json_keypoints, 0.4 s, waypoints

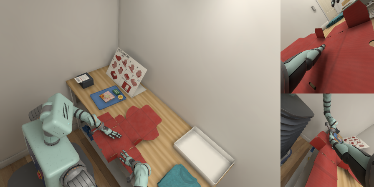R 359 -219 880, 1 17 -99, 19 97 17, 23, tips 47 87 62, 22 118 85, 3 129 86. L 409 57 779, 1 -24 -97, -72 67 -17, 25, tips 46 -87 63, 22 -121 82, 4 -129 86. Base. Camera 4 -562 2012, 52 48 -70, 75 -65 11
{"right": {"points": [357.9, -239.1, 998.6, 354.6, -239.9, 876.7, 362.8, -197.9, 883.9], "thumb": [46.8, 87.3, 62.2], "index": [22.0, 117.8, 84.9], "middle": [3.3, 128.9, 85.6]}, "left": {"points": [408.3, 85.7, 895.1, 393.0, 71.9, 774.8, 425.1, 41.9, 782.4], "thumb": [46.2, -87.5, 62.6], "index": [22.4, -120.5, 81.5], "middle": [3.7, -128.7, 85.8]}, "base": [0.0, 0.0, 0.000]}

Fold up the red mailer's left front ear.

{"right": {"points": [371.5, -228.5, 1009.3, 370.6, -229.1, 887.4, 377.2, -186.8, 894.9], "thumb": [47.1, 87.3, 62.2], "index": [22.0, 120.1, 81.5], "middle": [3.3, 129.1, 85.2]}, "left": {"points": [411.1, 84.0, 887.9, 396.4, 68.7, 768.8, 418.2, 48.4, 772.5], "thumb": [45.6, -87.9, 62.7], "index": [22.5, -120.1, 81.6], "middle": [0.3, -109.7, 101.5]}, "base": [0.1, 0.1, 0.000]}
